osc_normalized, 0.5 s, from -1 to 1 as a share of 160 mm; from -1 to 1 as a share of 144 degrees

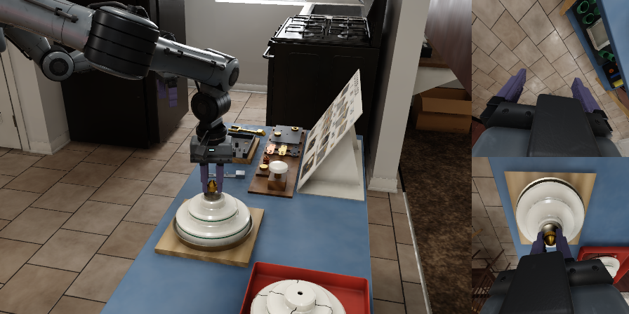R 452 -374 136, 0 0 -100, 86 -50 0, 23. L 589 270 129, 0 0 -100, 0 -100 0, 94. Base. Camera 46 -1206 684, 44 78 -45, 87 -49 1

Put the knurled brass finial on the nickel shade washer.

[0.000, 0.000, -0.001, -0.001, 0.000, -0.439, 0.97, 0.000, 0.000, 0.000, 0.000, 0.000, 0.000, -1.00, 0.000, 0.000, 0.000]
